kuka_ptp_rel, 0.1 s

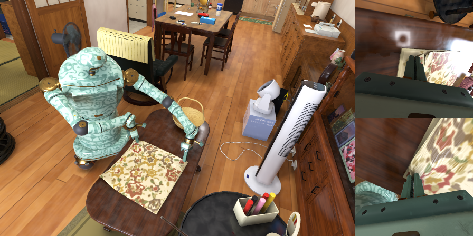R joints 91 -17 -100 81 82 -87 46, 423 211 500, 5 22 -97, 99 -12 3, 5. L joints 69 50 -34 60 101 -76 -131, 708 451 502, 36 -31 -88, 53 -71 46, 3. Torso joints 13. Camera 1501 -81 1598, -69 38 -62, 42 90 9

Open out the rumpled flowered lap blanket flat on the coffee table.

R: GRIP(0.0)
L: GRIP(0.0)
